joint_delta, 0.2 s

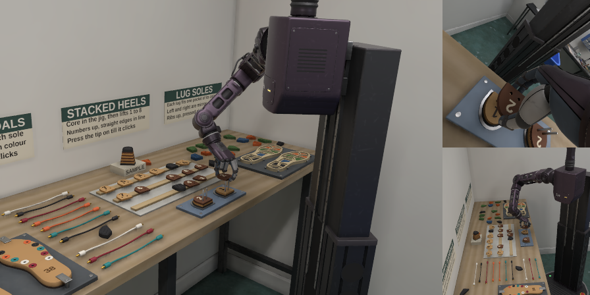R joints -13 74 -34 107 93 -68 -124, 169 -311 77, 0 0 -100, -72 69 0, 49, tips 14 7 105, 20 68 105, 5 68 105, -8 37 47, -18 35 43. Torso joints 870. Base. Camera 363 1028 601, -12 -95 -30, -99 11 5

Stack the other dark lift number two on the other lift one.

R503490497490494498496485t501513499i499494500m500494499r500500500l500500500 B500500500
